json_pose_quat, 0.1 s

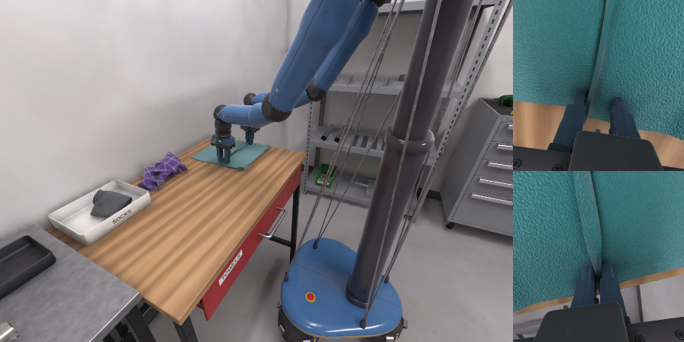R 575 -181 863, 10 0 -99, 99 -2 10, 9. L 577 55 864, 11 0 -99, -99 2 -11, 31. Base. Camera -38 820 1361, 43 -75 -50, -88 -48 -4
{"right": {"position": [0.575, -0.181, 0.863], "rotation": [0.035, 0.712, 0.701, 0.037], "gripper": 0.009}, "left": {"position": [0.577, 0.055, 0.864], "rotation": [0.038, -0.700, 0.712, -0.037], "gripper": 0.031}, "base": [0.000, 0.000, 0.000]}

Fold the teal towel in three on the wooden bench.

{"right": {"position": [0.586, -0.181, 0.865], "rotation": [0.040, 0.712, 0.700, 0.041], "gripper": 0.033}, "left": {"position": [0.588, 0.056, 0.865], "rotation": [0.041, -0.700, 0.712, -0.041], "gripper": 0.037}}
